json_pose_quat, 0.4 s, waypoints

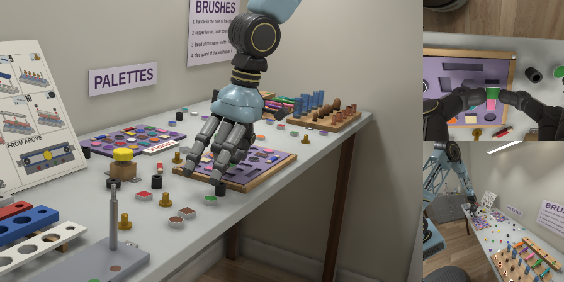R 632 210 33, 10 3 -99, 32 95 6, 16, tips 0 -22 158, 30 115 164, 0 17 160, -30 115 164. Camera 489 1177 375, 18 -94 -29, -98 -21 6
{"arm": {"position": [0.632, 0.210, 0.033], "rotation": [0.048, 0.161, 0.985, 0.023], "gripper": 0.016, "thumb": [0.000, -0.022, 0.158], "index": [0.030, 0.115, 0.164], "middle": [0.000, 0.017, 0.160], "ring": [-0.030, 0.115, 0.164]}}

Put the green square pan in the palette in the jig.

{"arm": {"position": [0.632, 0.210, 0.017], "rotation": [0.048, 0.161, 0.986, 0.023], "gripper": 0.013, "thumb": [0.000, -0.021, 0.157], "middle": [0.000, 0.015, 0.159]}}
